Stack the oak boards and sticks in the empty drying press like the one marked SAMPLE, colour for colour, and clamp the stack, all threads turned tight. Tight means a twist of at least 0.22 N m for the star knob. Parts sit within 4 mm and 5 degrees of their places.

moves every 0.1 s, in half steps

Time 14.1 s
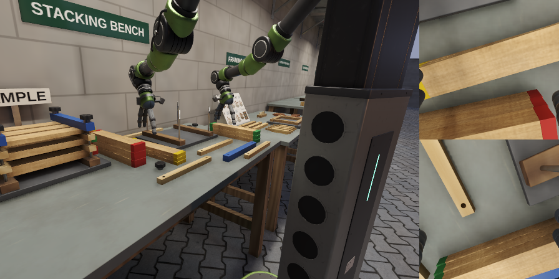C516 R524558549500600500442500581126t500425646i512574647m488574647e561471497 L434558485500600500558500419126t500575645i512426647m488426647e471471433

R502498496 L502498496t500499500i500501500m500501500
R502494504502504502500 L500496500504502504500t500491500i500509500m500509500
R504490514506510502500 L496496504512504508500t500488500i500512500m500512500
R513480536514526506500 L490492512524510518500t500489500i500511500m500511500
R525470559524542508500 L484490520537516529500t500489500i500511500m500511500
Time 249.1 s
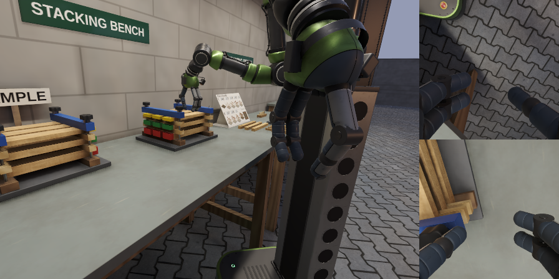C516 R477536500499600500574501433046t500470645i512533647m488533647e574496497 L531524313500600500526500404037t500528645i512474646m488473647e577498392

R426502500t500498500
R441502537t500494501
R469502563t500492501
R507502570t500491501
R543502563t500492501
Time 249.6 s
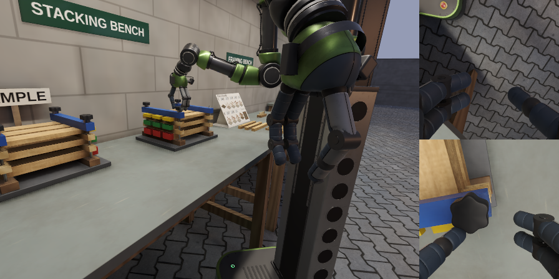C516 R465536503499600500575500434048t500467645i512533647m488533647e564498494 L529525312500600500526500404037t500528645i512474646m488473647e577498392

R565502535t500497500
R572500499t500501500
R557500465
R531500437t500506500
R495500430t500508499
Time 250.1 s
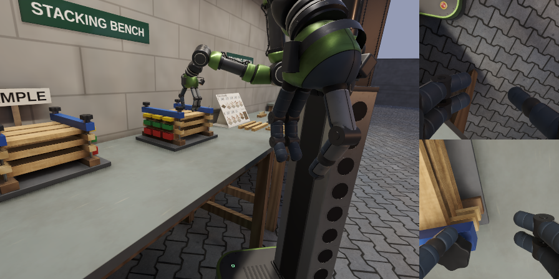C516 R478536506500600501574500432056t500460646i512533647m488533647e576495495 L530524314500600500526500404037t500528645i512474646m488473647e577498392

R455500437t500508499
R429500469
R426500506
R445502541t500495501
R477502566t500492501
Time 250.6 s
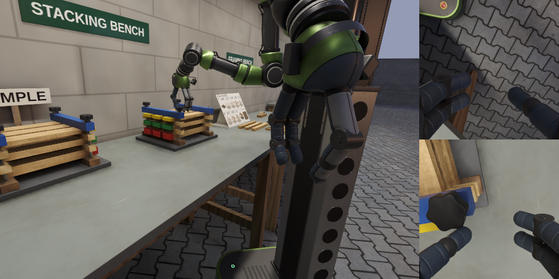C516 R467536499500600500575500433042t500473644i512533647m488533647e565497495 L530525312500600500526500404037t500528645i512474646m488473647e577498392

R501502566t500491502
Rt500492501
R514500524
hold
Rt500502500
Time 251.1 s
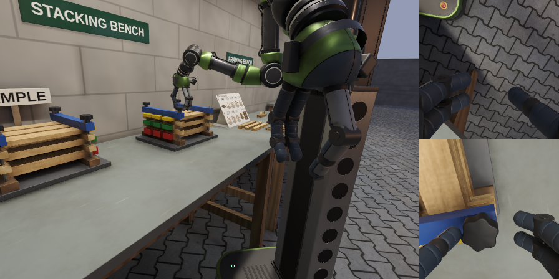C516 R468536508499600500575500433053t500462646i512533647m488533647e566497494 L530524314500600500526500404037t500528645i512474646m488473647e577498392

Rt500503500
hold
Rt500503500
R502500500
Rt500503500
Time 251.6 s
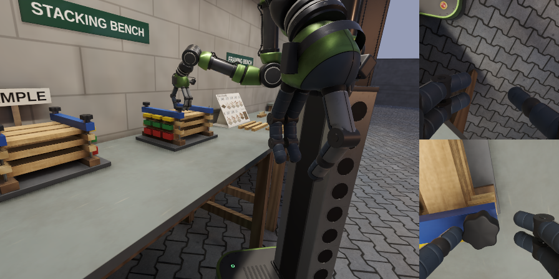C516 R467536508500600500574500433051t500465646i512533647m488533647e565498494 L530524313500600500526500404037t500528645i512474646m488473647e577498392

hold
Rt500503499
hold
Rt500503499
hold
R508500500t500503500
R528500507t500504500
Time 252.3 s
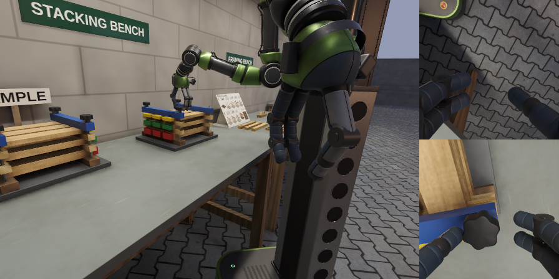C516 R467536508500600500574500433051t500465645i512533647m488533647e565498494 L530524313500600500526500404037t500528645i512474646m488473647e577498392

R550500511
R566502495
R565502469
R539502441t500510499
R508500424t500513499
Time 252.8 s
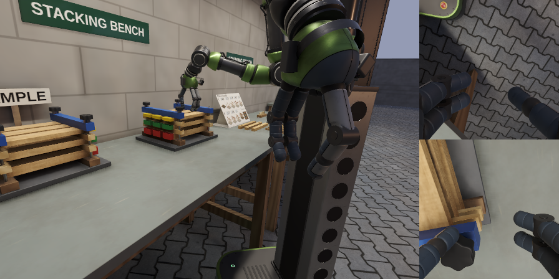C516 R478537506500600501574501432053t500463646i512533647m488533647e576495495 L530524314500600500526500404037t500528645i512474646m488473647e577498392

R491500428t500510499
R487500446
R471502465t500497500
R446500481t500494501
R430498509
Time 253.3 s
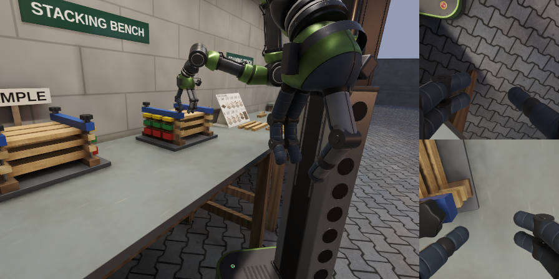C516 R473537495500600500574501433046t500469645i512533647m488533647e570497497 L530524313500600500526500404037t500528645i512474646m488473647e577498392

R431498535
R451498563
R474500575
R501506568
R515510550
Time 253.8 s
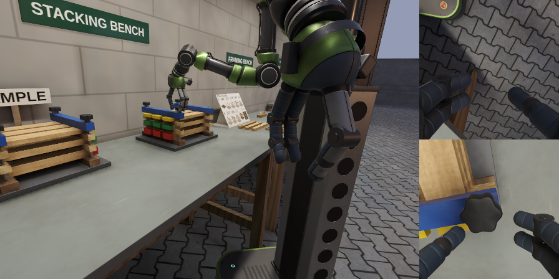C516 R463537506500600500574500433049t500466646i512533647m488533647e561498494 L530524313500600500526500404037t500528645i512474646m488473647e577498392

R517510528
hold
hold
hold
hold
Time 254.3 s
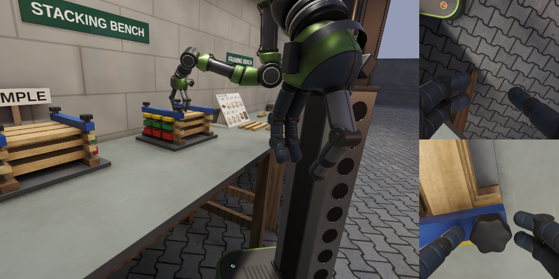C516 R465538509500600500574500433049t500466646i512533647m488533647e563498494 L530524313500600500526500404037t500528645i512474646m488473647e577498392

R502498500500494500500
R502496500500486500500
R502496502500474500500
R502494502500466500500
R502494502500460500500
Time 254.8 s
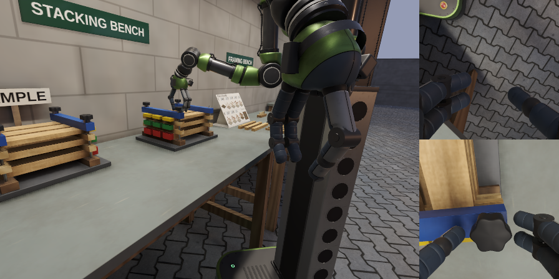C516 R465538509500600500582500443049t500466646i512533647m488533647e564498494 L530524313500600500526500404037t500528645i512474646m488473647e577498392

R502494502500460500500t500505500i500495500m500496500
R502496500500464500500t500506500m500495500
R502496502500472502500t500506500i500494500m500495500
Rt500506500i500494500m500495500
R502498502500494500500t500506500i500494500m500495500
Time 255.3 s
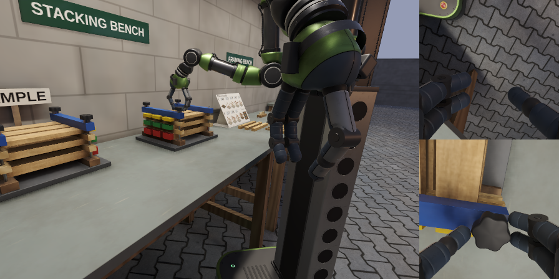C516 R465537509500600500593500464037t500473646i512527647m488528647e566497493 L530524313500600500526500404037t500528645i512474646m488473647e577498392

R502500500500502500500t500506500i500494500m500495500
R502500500500510500500t500501500i500499500m500495500
R502500500500538500500t500508497i500493498m500494498
R504500502498568500500t500516493i500487495m500488496
R502500502500600500500t500523490i500483494m500484494
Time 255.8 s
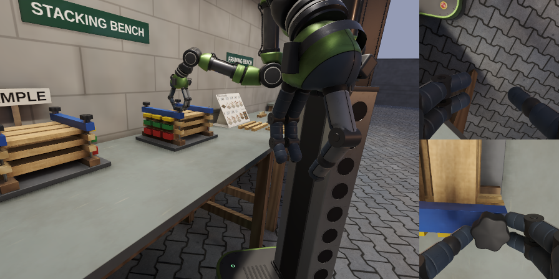C516 R465537509500600500586500448030t500476645i512523647m488524646e565498493 L530524313500600500526500404037t500528645i512474646m488473647e577498392

R502498502500618500500m500485495
R504498500500620500500
R504496500502608500500t500521492
R502496500502574500500
R502496500502540500500
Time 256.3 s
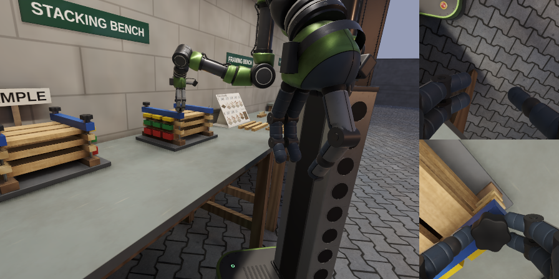C516 R465538510500600500526500403029t500477645i512523646m488523646e555498494 L530524313500600500526500404037t500528645i512474646m488473647e577498392

hold
hold
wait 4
R504494500
hold
hold
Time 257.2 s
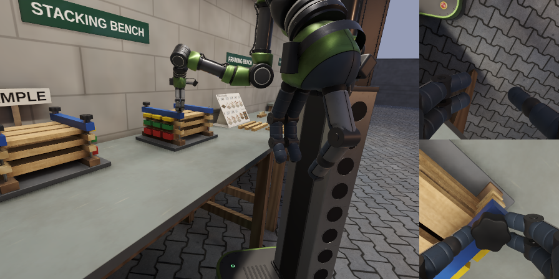C516 R465537510500600500520500402029t500477645i512523646m488523646e554498494 L530524313500600500526500404037t500528645i512474646m488473647e577498392

hold
R504494500500500500500t500511497i500492498m500492498
R504494500500498500500t500501500i500499500m500499500
R504494500500496500500t500499500i500501500m500501500
R502496500500488500500t500498500i500503500m500503500
R502498500500462500500t500497499i500504499m500503499
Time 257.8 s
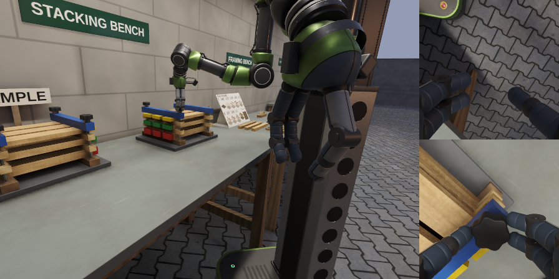C516 R466537510500600500524500403034t500474645i512526647m488526647e554498494 L530524313500600500526500404037t500528645i512474646m488473647e577498392

R502498500500432500500m500503500
R502500500500402500500t500498500i500502500m500502500
R500500500500384502500t500503501i500496501m500496501
R500498500500382502500i500496501
R500498500500394504500t500504500i500495500m500495500
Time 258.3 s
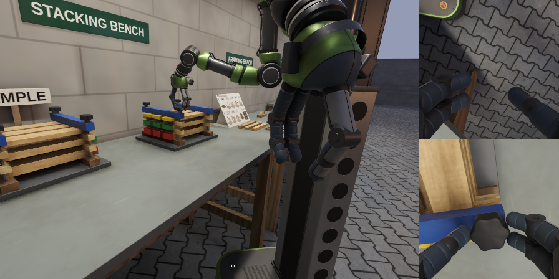C516 R466537509501600499577499437035t500474646i512526647m488525647e563498494 L530524313500600500526500404037t500528645i512474646m488473647e577498392

R500498500500430502500t500499500i500494500m500494500
R502498500500472502500t500502499i500499499m500498499
R502498500500516502500t500510497i500493498m500493498
R502500502500552500500t500518494i500487496m500487496
R502498502500578500500t500522491i500483494m500483494
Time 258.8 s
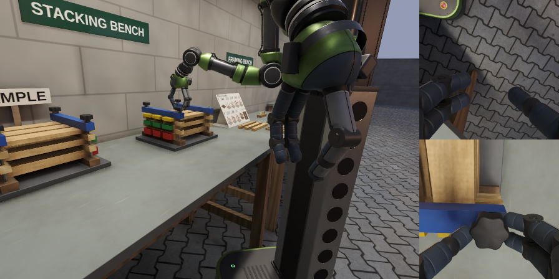C516 R465537509500600499585499447029t500476645i512523646m488522647e565498493 L530524313500600500526500404037t500528645i512474646m488473647e577498392

R504498502500596500500t500521492
R504498502500604500500t500521492m500483494
R504498502502606500500
R504496502502600500500i500484495
R504496502502588500500
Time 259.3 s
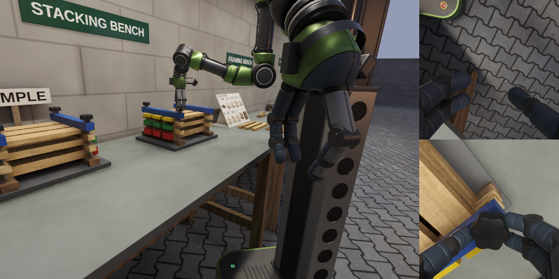C516 R465537509500600499535499406029t500476645i512523646m488522646e556498494 L530524313500600500526500404037t500528645i512474646m488473647e577498392

R504496502500560500500
hold
hold
hold
hold
Rt500516495i500487496m500487496
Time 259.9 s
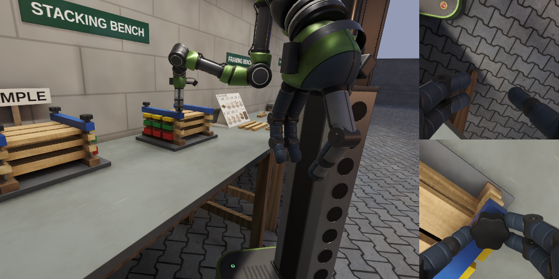C516 R465537509500600499509499400029t500476645i512523646m488522647e552498494 L530524313500600500526500404037t500528645i512474646m488473647e577498392

R504498500500496500500t500505499i500496499m500496499
R504498500500494500500t500499500i500501500m500501500
R504498500500488500500t500498500i500502500m500502500
R502498502500468500500t500497500i500503500m500503500
R502498502500444500500t500497500i500503500m500503500
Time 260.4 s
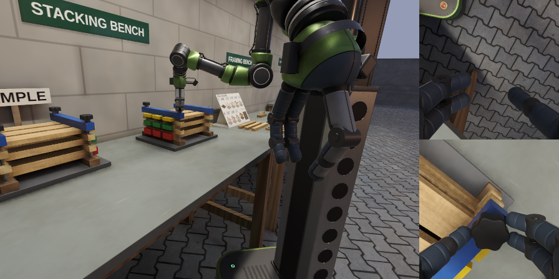C516 R466537510500600499519499402035t500473645i512526647m488525647e553498494 L530524313500600500526500404037t500528645i512474646m488473647e577498392

R500498500500420500500i500503500m500503500
R502498500500406500500t500499500
R500498500500398502500m500502500
R500500500500396502500t500503501i500496500m500495500
R500498500500402504500t500504501i500495500
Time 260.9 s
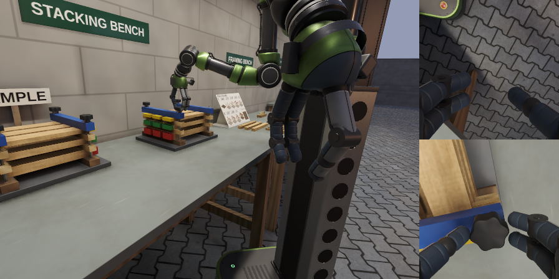C516 R465537509501600499577499437036t500472646i512526647m488526647e562498494 L530524313500600500526500404037t500528645i512474646m488473647e577498392

R500498500500416504500t500505500i500495500m500494500
R502498502500446502500t500500499i500495500m500494500
R502498502502480502500t500505498i500496499m500496499
R502500502502528500500t500513496i500490497m500491497
R502500502500568500500t500521493i500485495m500485495
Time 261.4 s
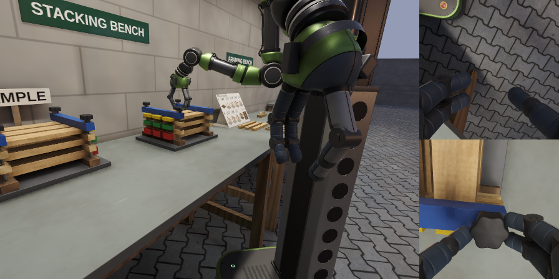C516 R465537509500600500591500458031t500475645i512523647m488522647e566497493 L530524313500600500526500404037t500528645i512474646m488473647e577498392

R502500504500600500500t500522492i500484494m500484494
R504498504500618500500i500484495m500483494
R504498502500620500500
R504498502502610500500
R504498502502576500500
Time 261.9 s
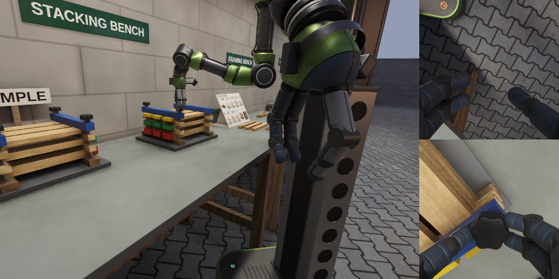C516 R465537509500600499530499405029t500476645i512523646m488522647e556498494 L530524313500600500526500404037t500528645i512474646m488473647e577498392

hold
hold
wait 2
Rt500516495i500487496m500487496
R504498502500498500500t500505499i500496499m500495499
R504498502500494500500t500499500i500501500m500501500
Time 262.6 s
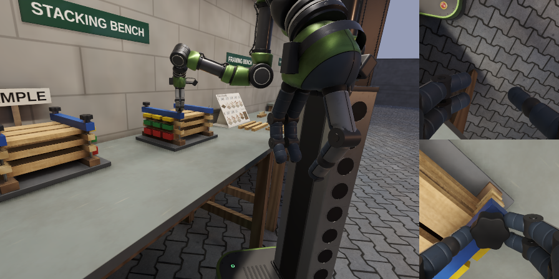C516 R465537509500600500519500402030t500476645i512523646m488522647e554498494 L530524313500600500526500404037t500528645i512474646m488473647e577498392

R504498502500488500500t500498500i500502500m500502500
R504498500500460500500t500497500i500503500m500503500
R502498500498430500500t500496500i500503500m500503500
R500500500498400502500i500503500
R500500500500384502500t500504500i500495500m500494499
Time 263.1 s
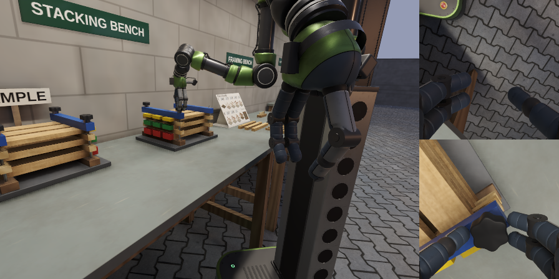C516 R466537509501600499551499414039t500471645i512527647m488527647e559498494 L530524313500600500526500404037t500528645i512474646m488473647e577498392

R500498500500382502500t500504500i500495500
R500496500502394504500t500504501i500495500
R500498500500430504500t500499500i500495500m500500499
R500498502500472504500t500504499i500497499m500497499
R502498502500524502500t500512496i500490497m500491497
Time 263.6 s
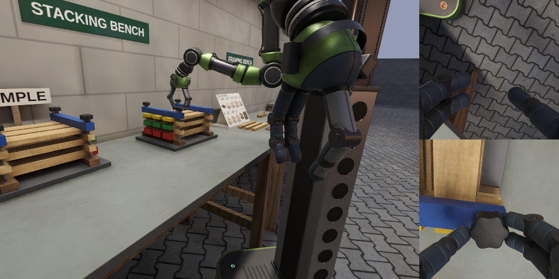C516 R465537509500600500592500461033t500473646i512524647m488523646e566497493 L530524313500600500526500404037t500528645i512474646m488473647e577498392

R502500504500566500500t500520493i500484494m500484495
R502500504500600498500
R502498504500618500500t500520493i500484495m500484495
R504498504502620500500t500520493m500483495
R504498504502610500500
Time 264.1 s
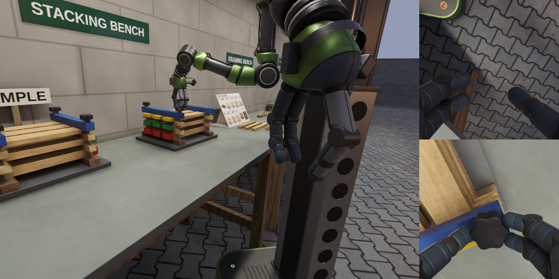C516 R465537509500600499551499414030t500475645i512522646m488522646e559498494 L530524313500600500526500404037t500528645i512474646m488473647e577498392

R504498502502576500500
hold
R504498502500516500500
hold
hold
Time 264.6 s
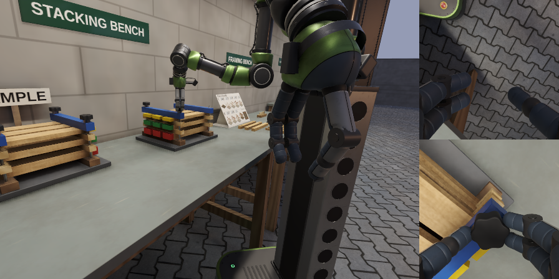C516 R465537509500600500520500402030t500475645i512522646m488522646e554498494 L530524313500600500526500404037t500528645i512474646m488473647e577498392

hold
R504498502500498500500t500510497i500491497m500491497
Rt500499500i500500501m500499500
R504498502500494500500t500498500i500502500m500501500
R502498502500488500500t500497500i500503500m500502500
R502500500500460500500t500497500i500503500m500503500
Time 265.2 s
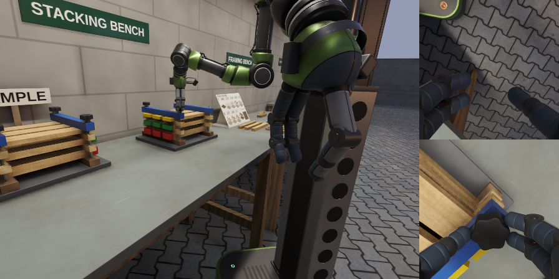C516 R466537509500600500522500402035t500473645i512525647m488525647e554498494 L530524313500600500526500404037t500528645i512474646m488473647e577498392

R500500500500430500500i500503500
R500500500500400500500t500499500m500502500
R500498500500384502500t500503501i500495500m500495500
R500498500500382502500
R500498500500394504500t500504501i500494500m500494500
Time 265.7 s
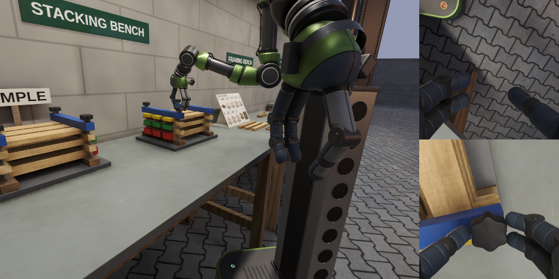C516 R466537509501600500572499430035t500472645i512525647m488525647e563498494 L530524313500600500526500404037t500528645i512474646m488473647e577498392

R500498500500430504500t500499500i500499500m500494500
R500498502500472502500t500505499i500496499m500496499
R502498502500524500500t500513495i500489496m500491496
R502500504500566500500t500521492i500482494m500485494
R504498504500600500500t500519493i500484494
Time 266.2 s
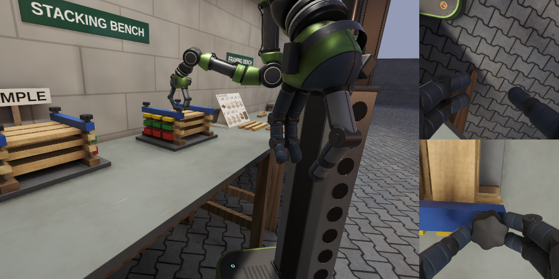C516 R465537509500600499586499449029t500475645i512522647m488521646e565498493 L530524313500600500526500404037t500528645i512474646m488473647e577498392

R504498504500618500500t500519493i500483494m500485495
R504496504502622500500t500520493m500484495
R502496502502610500500m500484494
R498496500502578502500i500486495m500481493
Ri500489496m500479493
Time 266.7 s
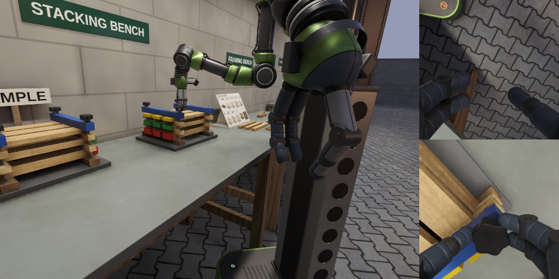C516 R467537510500600500527499404027t500477644i512517646m488525647e556498494 L530524313500600500526500404037t500528645i512474646m488473647e577498392

Rm500476492
hold
hold
hold
Rt500510497i500495498m500487496
Rt500499500i500499500m500499500
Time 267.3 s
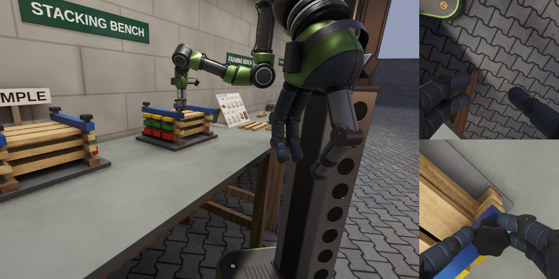C516 R467537510500600500520500402027t500477644i512517646m488526647e555498494 L530524313500600500526500404037t500528645i512474646m488473647e577498392

Rt500498500i500501500m500501500
Rt500498500i500502500m500502500
Rt500497500i500502499m500503500
Rt500494500i500509499m500505500
Rt500493500i500510499
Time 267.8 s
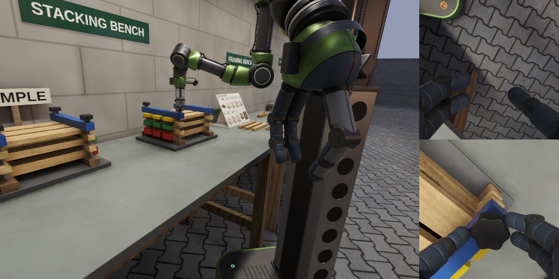C516 R466537509500600500519500402038t500472645i512524646m488529647e554498494 L530524313500600500526500404037t500528645i512474646m488473647e577498392

Rt500496501i500510500m500502500
Ri500505501
Ri500501501
R504492500m500500499
R502480500
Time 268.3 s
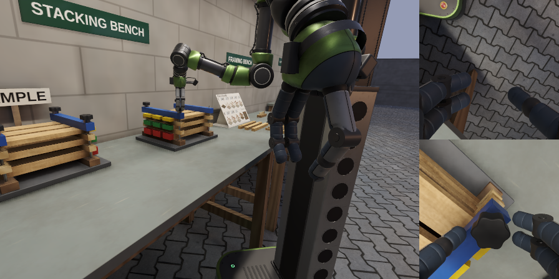C516 R466536510500600500520500402047t500468646i512532647m488531647e554498494 L530524313500600500526500404037t500528645i512474646m488473647e577498392

R502458500500502504500t500498500i500501500m500502500
R500434502502506512500m500502500
R496428506502520522500
R488438514501538530500
R480460522499558538500
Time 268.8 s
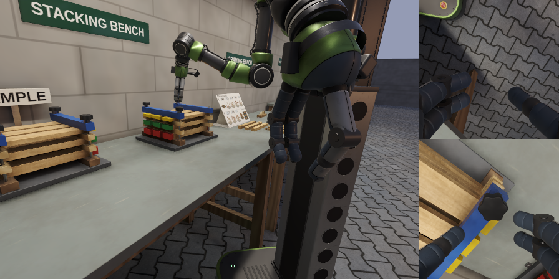C516 R464524511487599502506502400050t500466646i512533647m488533647e554498494 L530524313500600500526500404037t500528645i512474646m488473647e577498392

R467478527493578548500
R461490533487592558500
R457494535479600564500
R455496539471602565500
R453494541461602565500
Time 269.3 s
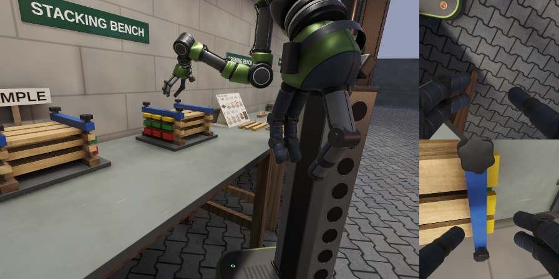C516 R454522517451586510445479419050t500466646i512533647m488533647e554498494 L530524313500600500526500404037t500528645i512474646m488473647e577498392

R451494541451600561500
R447494543443598555500
R445494543435598549500
R443494545429596541500
R443494545423594534500
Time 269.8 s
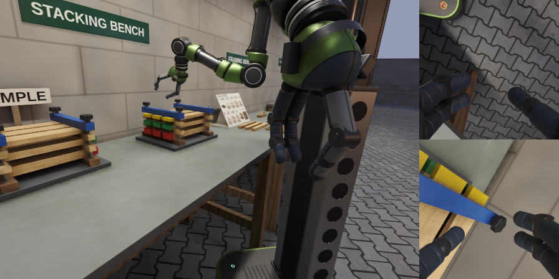C516 R442521526432571520427433489050t500466646i512533647m488533647e547498495 L530524313500600500526500404037t500528645i512474646m488473647e577498392

R443492545419592530500
R443490545417592524500
R443490545416592516500
R443490545416592504500
R443490543416594494500
